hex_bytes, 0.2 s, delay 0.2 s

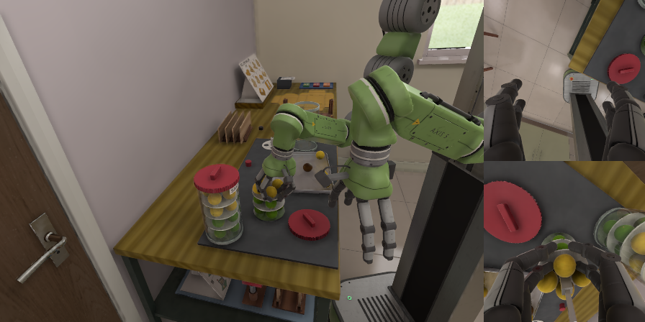R 55 512 674, -18 98 9, -97 -16 -20, 16, tips 18 -18 145, 18 14 144, -18 25 146, -18 -25 146. L 194 388 397, 0 100 0, -13 0 99, 126, tips 18 74 147, 18 -74 147, -18 -74 147, -18 74 147. Base. Camera 632, -4 50 87, 100 8 0

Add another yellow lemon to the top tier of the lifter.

800800800800800800D538007CD80E80084780F8008388128007C8813800800800800800800000800800800800800800800800800800800800800800800
